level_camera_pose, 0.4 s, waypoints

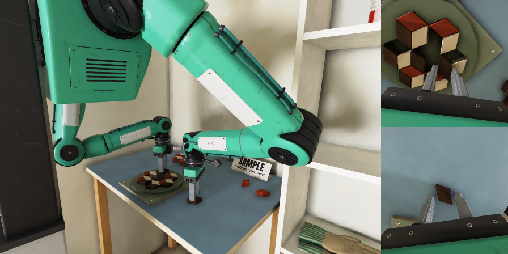R 17 415 722, 0 100 0, -35 0 -94, 42. L -128 390 910, 0 100 0, 25 0 97, 28. Camera 452, 0 21 98, 100 0 0
R504604431500600500465500406042 L468598478500600500525500597028

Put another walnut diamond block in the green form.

R504606431 L468601478500600500525500597000
